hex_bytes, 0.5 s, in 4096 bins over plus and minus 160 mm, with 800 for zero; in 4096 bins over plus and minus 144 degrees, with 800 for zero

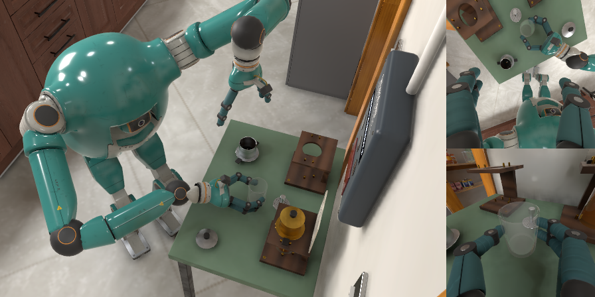R 98 1052 666, 95 27 18, 18 1 -98, 50, tips 0 -34 145, 12 32 146, -12 33 146. L 55 794 762, 0 100 0, -79 0 -61, 126, tips 0 75 145, 12 -74 147, -12 -74 147. Base. Camera 1098, 0 78 62, 100 0 0

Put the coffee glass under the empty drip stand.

9AA5AF9888347FE7EDB908008008008007F27FD800800800800800800800800800000800800800800800800800800800800800800
